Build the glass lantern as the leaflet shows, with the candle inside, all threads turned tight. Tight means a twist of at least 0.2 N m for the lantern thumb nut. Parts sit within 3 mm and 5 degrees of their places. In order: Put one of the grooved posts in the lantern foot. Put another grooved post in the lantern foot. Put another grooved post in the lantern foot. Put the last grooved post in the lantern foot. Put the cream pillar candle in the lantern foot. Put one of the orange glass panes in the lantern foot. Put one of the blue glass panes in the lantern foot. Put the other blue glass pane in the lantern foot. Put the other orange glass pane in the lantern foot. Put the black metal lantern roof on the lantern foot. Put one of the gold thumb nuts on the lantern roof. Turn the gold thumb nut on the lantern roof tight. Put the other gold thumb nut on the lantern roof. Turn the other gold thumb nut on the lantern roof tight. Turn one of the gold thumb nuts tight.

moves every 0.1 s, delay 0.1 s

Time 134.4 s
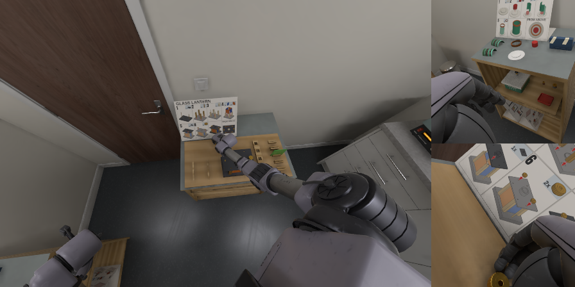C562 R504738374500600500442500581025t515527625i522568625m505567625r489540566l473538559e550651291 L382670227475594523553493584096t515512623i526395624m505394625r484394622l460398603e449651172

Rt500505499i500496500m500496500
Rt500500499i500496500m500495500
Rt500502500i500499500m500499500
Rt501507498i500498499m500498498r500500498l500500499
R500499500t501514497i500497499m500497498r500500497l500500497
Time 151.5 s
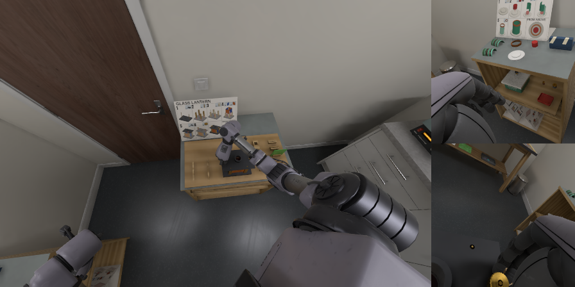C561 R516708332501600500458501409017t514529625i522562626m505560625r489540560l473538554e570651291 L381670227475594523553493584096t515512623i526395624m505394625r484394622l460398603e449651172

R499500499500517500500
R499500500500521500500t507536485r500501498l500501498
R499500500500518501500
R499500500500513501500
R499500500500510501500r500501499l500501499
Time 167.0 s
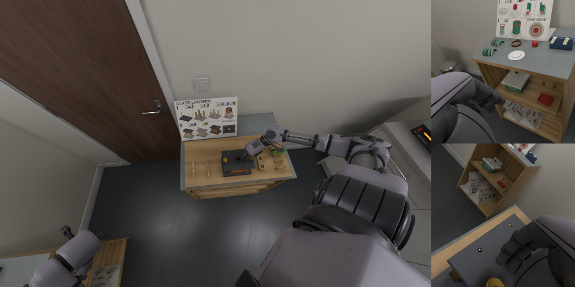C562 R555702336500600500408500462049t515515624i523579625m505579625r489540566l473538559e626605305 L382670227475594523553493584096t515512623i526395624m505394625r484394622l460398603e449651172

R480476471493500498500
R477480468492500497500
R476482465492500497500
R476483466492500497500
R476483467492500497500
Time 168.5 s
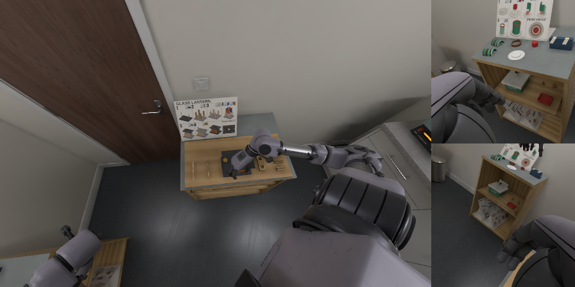C561 R533683304510597477408501462052t515513624i524580625m505580625r489540566l473538559e622620295 L382670227475594523553493584096t515512623i526395624m505394625r484394622l460398603e449651172

hold
hold
hold
hold
hold
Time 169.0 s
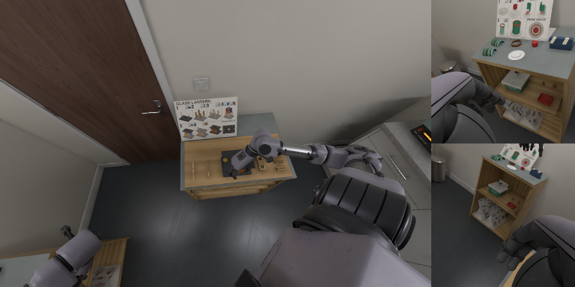C561 R533683304510597477408501462052t515513624i524580625m505580625r489540566l473538559e623620295 L381670227475594523553493584096t515512623i526395624m505394625r484394622l460398603e449651172

done
